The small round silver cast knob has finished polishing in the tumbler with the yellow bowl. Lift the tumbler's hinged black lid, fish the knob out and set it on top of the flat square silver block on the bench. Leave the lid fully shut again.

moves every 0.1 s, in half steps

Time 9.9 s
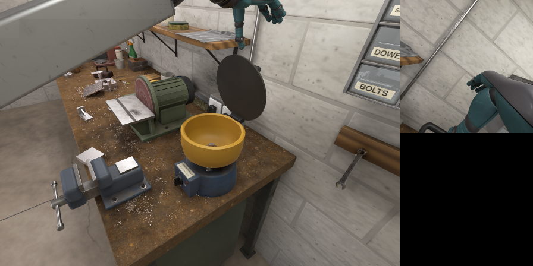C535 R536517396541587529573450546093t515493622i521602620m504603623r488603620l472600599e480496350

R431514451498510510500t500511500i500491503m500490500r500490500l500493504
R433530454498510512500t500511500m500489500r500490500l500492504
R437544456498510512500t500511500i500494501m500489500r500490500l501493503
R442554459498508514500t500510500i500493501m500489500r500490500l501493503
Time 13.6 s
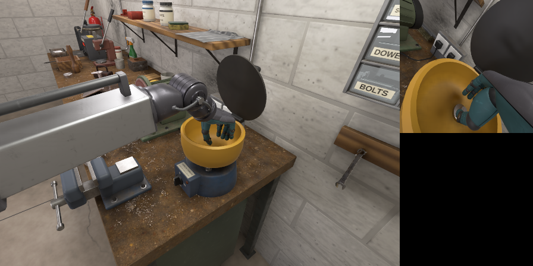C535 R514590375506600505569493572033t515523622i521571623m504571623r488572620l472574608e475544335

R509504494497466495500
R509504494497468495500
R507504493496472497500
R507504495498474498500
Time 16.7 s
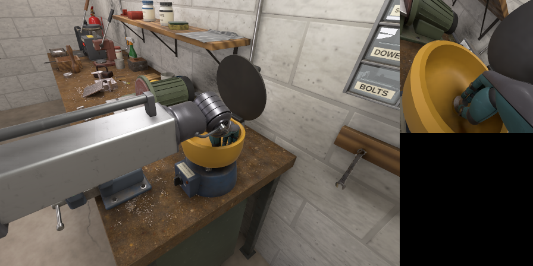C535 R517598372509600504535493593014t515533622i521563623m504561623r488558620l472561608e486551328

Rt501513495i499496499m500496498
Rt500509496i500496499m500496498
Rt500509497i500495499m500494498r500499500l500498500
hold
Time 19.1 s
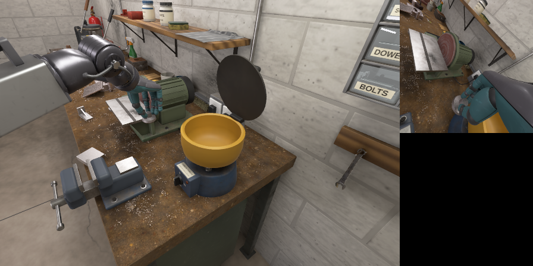C535 R457575385509600504533493594011t515535622i521561623m504560623r488556620l472558608e435531336

R403532520
R405534518
R407534518500498500500
R405538518
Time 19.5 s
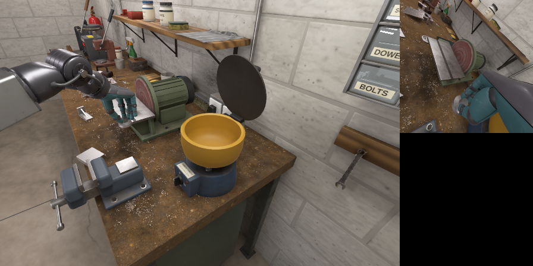C535 R436582388509600504532493594011t515535622i521561622m504560623r488556620l472558608e417537338

R407542518
R409544519
R410548517500498500500
R412550517
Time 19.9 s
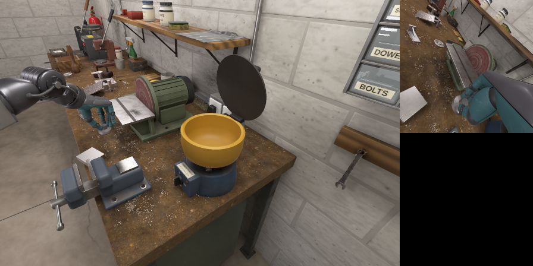C535 R416592392509599504531493595011t515535622i521561622m504560623r488556620l472558608e400545339

R416552516500498502500
R422554515
R431554512
R441554510500498500500
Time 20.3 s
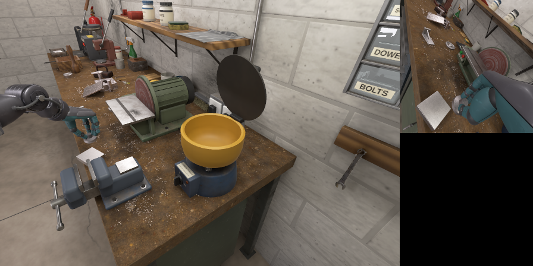C535 R399604395509600504531493595011t515535622i521561622m504560623r488556620l472558608e386555341

R456552509
R468548507
R483540505
R493534503t499510496i499496499
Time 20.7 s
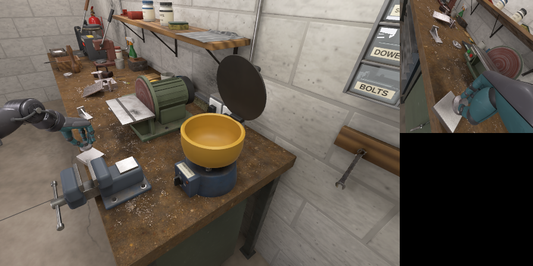C535 R393614396509599504530493595011t515535622i521561622m504560623r488556620l472558608e379564342

R498520502
R500510500
Rt500511496m501493497
R502502500t500513496i500495499
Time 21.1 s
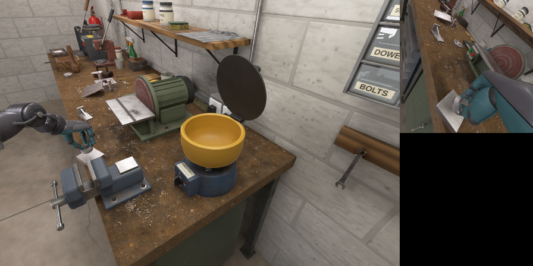C535 R393617396509600504530493595011t515535622i521561622m504560623r488556620l472558608e379566342

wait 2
Rt500512496
Rt500511496i500496499
hold
Rt500510496i499497499
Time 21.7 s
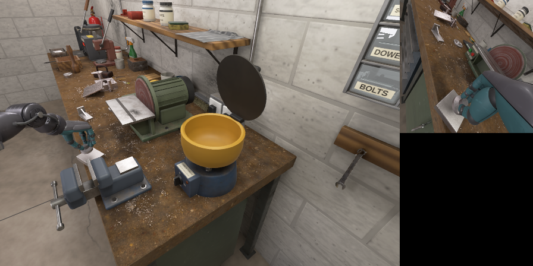C535 R393617396509600504530493595011t515535622i521561622m504560623r488556620l472558608e379566342

Rt500509497m500494497
hold
Rt501513496i500494499m501493497
R504502501t501514495
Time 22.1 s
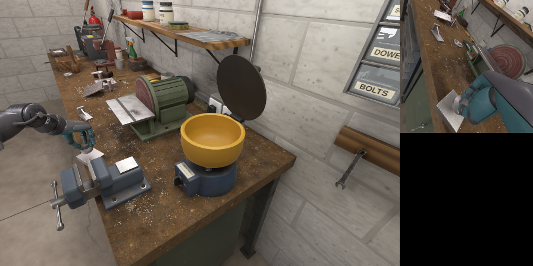C535 R393617396509600504530493595011t515535622i521561622m504560623r488556620l472558608e379566342

Rm501492497
hold
Rt500512496m500492497
hold
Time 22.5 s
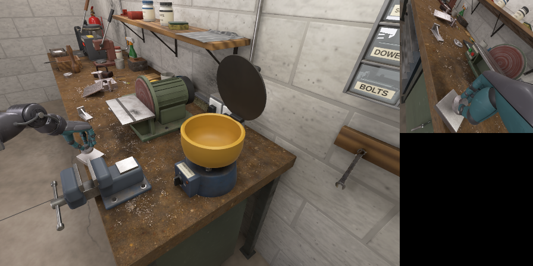C535 R393617396509600504530493595011t515535622i521561622m504560623r488556620l472558608e379566342

R504506503t500511496i500496499m500493497
R507516505t500510496i500497499
R509522506t500509497
R508524503i499498499
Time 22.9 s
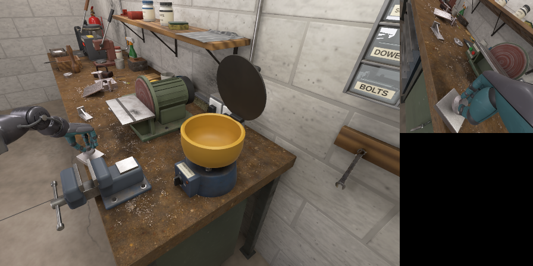C535 R394620396509600504530493595011t515534622i521561622m504560623r488556620l472558608e380569343

R504520501
R502516500m501494498
R502510500t500505499i500499500m500497499
Rt500499500i501500500m499500500
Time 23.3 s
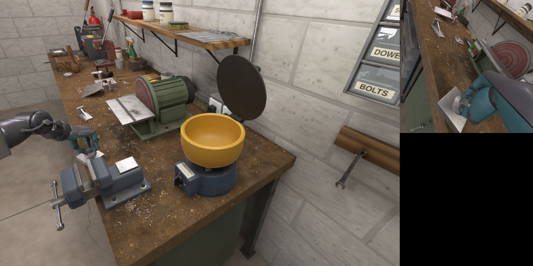C535 R395623396509599504530493595012t515534622i521561623m504560623r488556620l472558608e381571343

Rm500501500r500501500l500501500
Rt500499500i500501500
Rt500499500m501501500r500502500l500502500
Rt500499500i500501500m500501500r500502500l500502500
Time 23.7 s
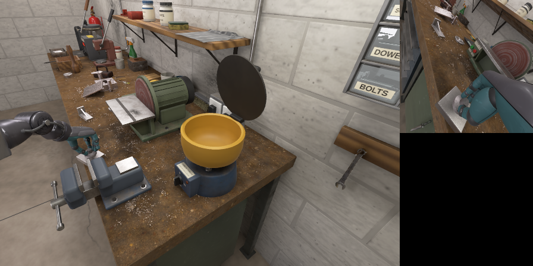C535 R395623396509600504530493595015t514532622i521563623m504562623r488557620l472559608e381571343

Rt500495500i500505500m500505499r500505500l500505500
Rt501491500i500510500m500509499r500506499l500512500
Rt501489500i500510500m500509500r500511500l499512500
Rt500495500i500504500m500505501r500510500l501507500
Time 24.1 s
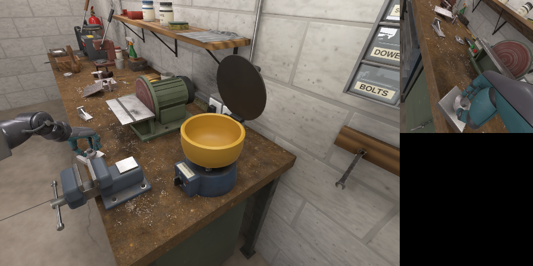C535 R395624396509600504530493595032t515524622i521571623m504570623r488565619l472570608e381572343

Rt500499500m500501500l501503500
Rt500501500i500498500
Rt500501500
Rt500501500
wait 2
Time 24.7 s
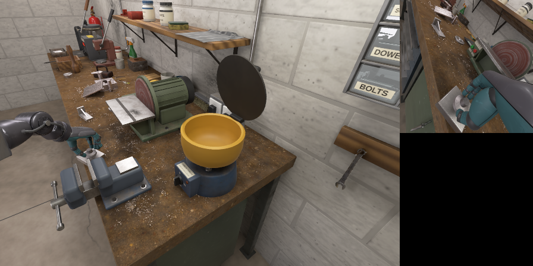C535 R395623396509600504530493595032t515524622i521571623m504571623r488571620l473573608e381572343

R502476502502500500500
R506450501502502498500
R518432499505504497500
R530420501509504497500
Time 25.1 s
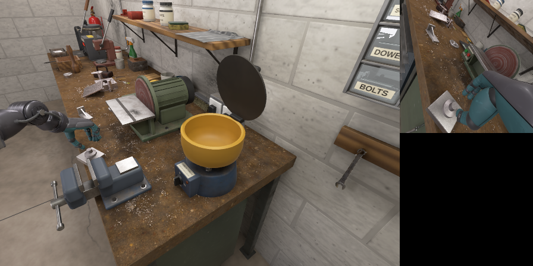C535 R397611396510599507532490594032t515524622i521571623m504571623r488571620l473573608e381564342

R544412502509506497500
R557412502509506495500t500499500i500501500m500501500r500502500l500502500
R567416502511508494500t500495500i500505500m500505500r500505500l500505499
R571422502511508494500t500492500i500508500m500508500r500508500l500508499
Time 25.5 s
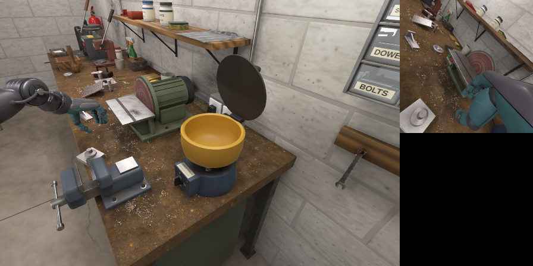C535 R410592397514598514536482591038t515521622i521574623m504574623r488575620l473576607e388551340

R577422503511508496500t500490500i500510500m500510500r500510500l500508498
R577426503511510496500t500489500i500511500m500511500r500511500l500508498
R579430502509510494500t500489500i500511499m500511500r500511500l500508498
R581432502509510494500t500489500i500510499m500511500r500511500l500508497
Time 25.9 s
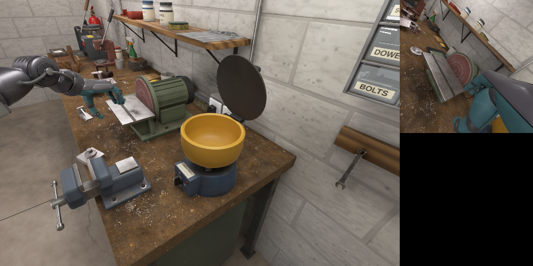C535 R427576397518596520541474587066t515508622i521588623m503588623r488589620l473587605e399540339

R585434503509510495500t500489500i500510498m500511500r500510500l500508497
R584434505509510495500t500489500i500510498m501511500r500510500l500508497
R584436505509510495500t500489500i500510497m501510500r500510500l500507497
R584438505507510495500t500491500i500508498m500508500r500508500l499507496
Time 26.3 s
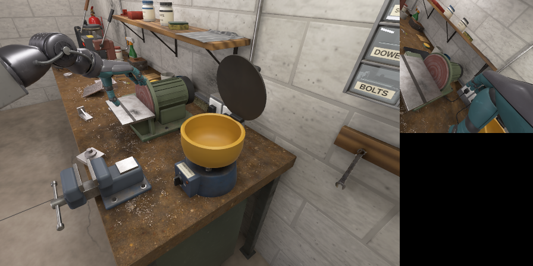C535 R445561398523594525547467582093t515494622i521601620m504602623r487602620l473597601e411530340

R586438505507510495500l499506497
R588440505507510495500
R589440503507510495500
R588442505507510495500
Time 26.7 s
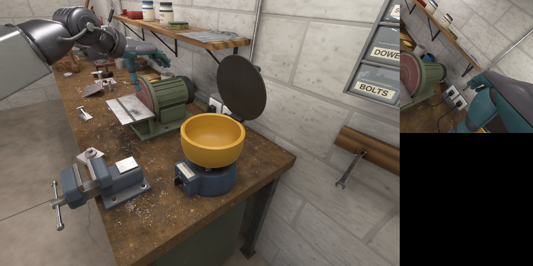C535 R465547399527592528552462577093t515490622i521604619m504605623r487605620l472601598e425520342

R588442505507510495500r500501500
R588444505507510497500
R590444506507510497500
R592446506507510495500
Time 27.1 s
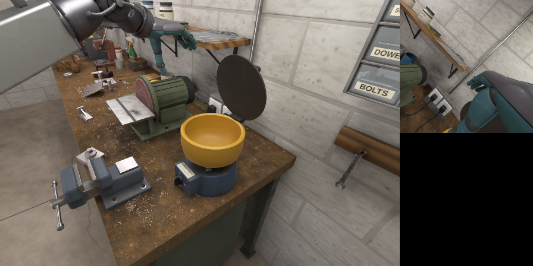C535 R485535400531590530556457571093t515490622i521604619m504605623r487606620l472602598e440511344

R592448506507510495500
R592450506507510497500
R594450506507512497500
R596454507505512497500
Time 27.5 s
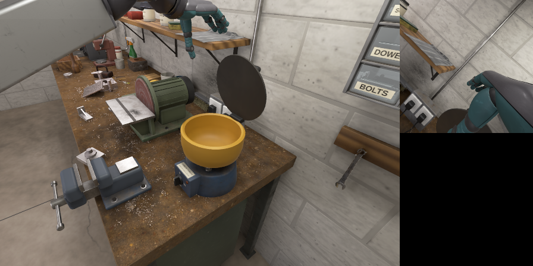C535 R506523401535588531561453564093t515490622i521604619m504605623r487606620l472602598e457502348

R596458507505512495500
R597464505507512495500
R599474505507512497500
R601486503507512497500
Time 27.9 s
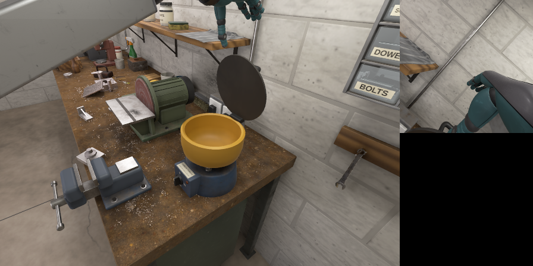C535 R528516402539586532565449556093t515490622i521604619m504605623r487606620l472602598e474496351

R589512501505512497500
R572538496505510497500
R541554495502508498500
R521562494500506498500
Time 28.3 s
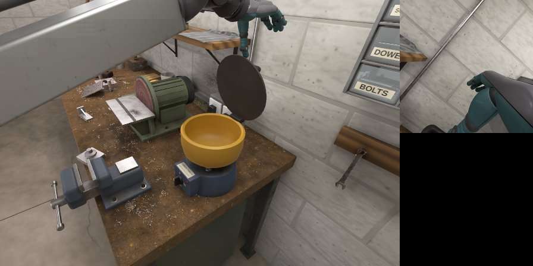C535 R542525401543585531568447550093t515490622i521604619m504605623r487606620l472602598e486503353

R509558497
R504550503500502500500
R505536505
R507528505
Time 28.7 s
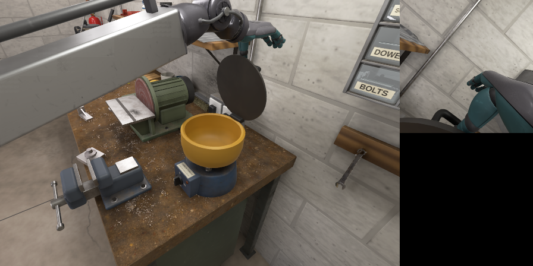C535 R544535401543585531569447549093t515490622i521604619m504605623r487606620l472602598e487513353

R505514505
hold
R498500502
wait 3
R498498502
hold
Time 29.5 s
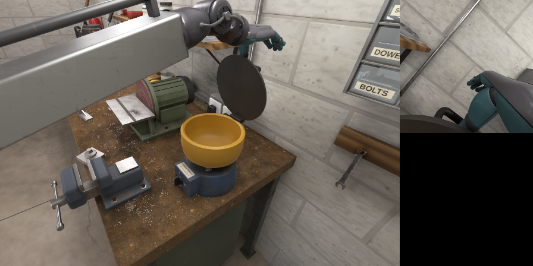C535 R544536401543585531569447550093t515490622i521604619m504605623r487606620l472602598e488514354

hold
R498500502
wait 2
R485496491500500498500
R471494481503502496500
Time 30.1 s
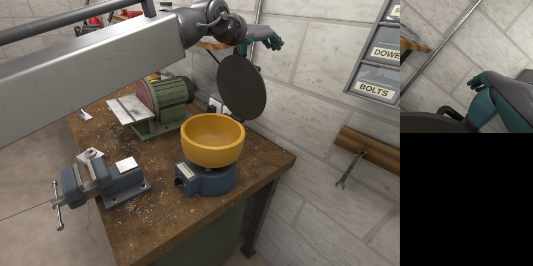C535 R542535400544584531569446549093t515490622i521604619m504605623r487606620l472602598e486514353

R455498470503502494500
R444506462503502494500
R439514457503504494500
R435522454505504493500
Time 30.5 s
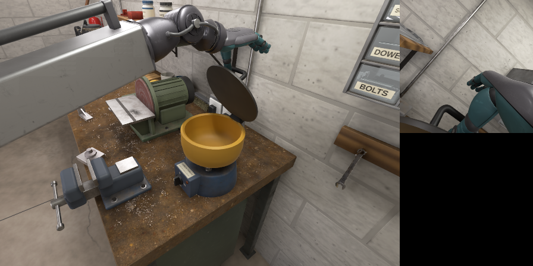C535 R530537391549581532567441546093t515490622i521604619m504605623r487606620l472602598e473518344

R433532454505504493500
R437542456503504492500
R442550459503502492500
R449556465505502493500
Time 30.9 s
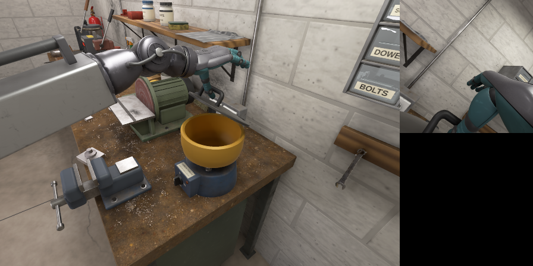C535 R517547381555576535564435542093t515490622i521604619m504605623r487606620l472602598e458529334

R455560470505504495500
R462558475503504494500t500501499
R471556481503502494500
R478552486503502496500
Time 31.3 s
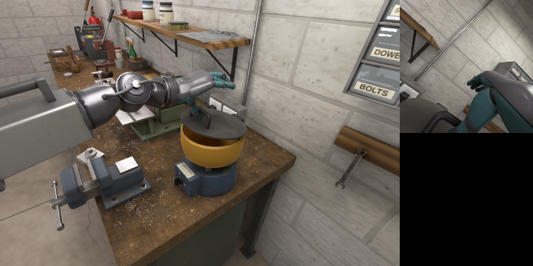C535 R509559375559572536562431538093t515490621i521604619m504605623r487606620l472602598e448543327

R484544489500502498500
R485536491500502498500
R489528494t499500501
R492520497500500500500
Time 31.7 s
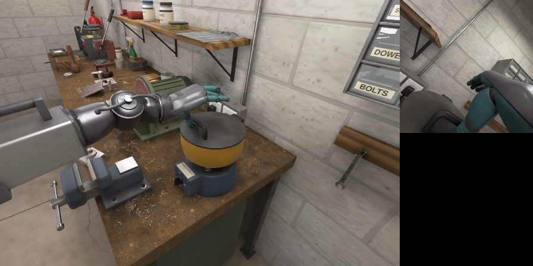C535 R506566373561571536561430536093t515490622i521604619m504605623r487606620l472602598e444551325

R496510499
hold
R500500502500500500500
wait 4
R502502502
hold
hold
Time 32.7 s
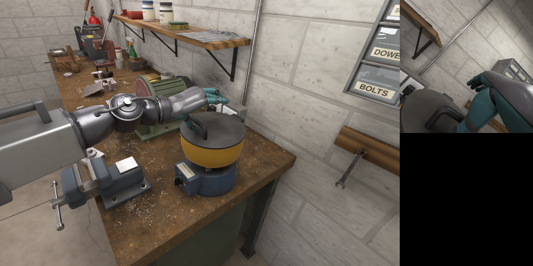C535 R506567373561571536561430536093t515490622i521604619m504605623r487606620l472602598e444552325

R489484496
R475466490t501500500
R466450484
R463442481
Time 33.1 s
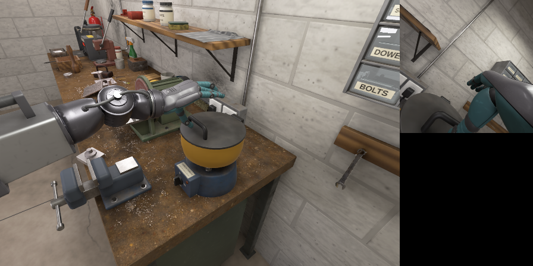C535 R502561371561571536561430536093t515490622i521604619m504605623r487606620l472602598e439547322

R467440482
R473444483
R478448486
R482456489
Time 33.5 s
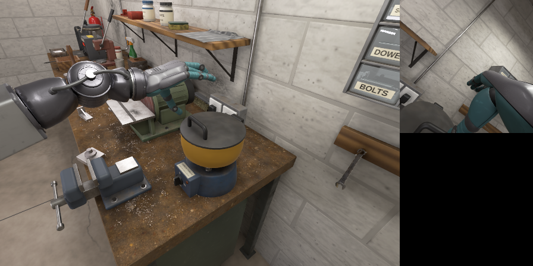C535 R495548366560571536561430537093t515490622i521604619m504605623r487606620l472602598e433537318

R489476494
R498492500
R502500502
hold
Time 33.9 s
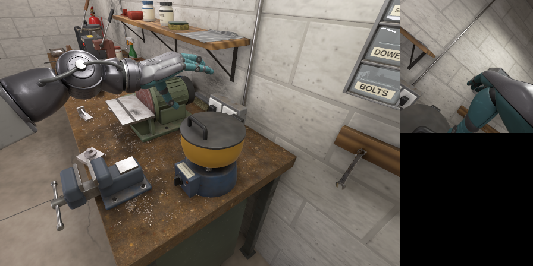C535 R494545365560571536561430536093t515490622i521604619m504605623r487606620l472602598e432534317

hold
hold
hold
hold
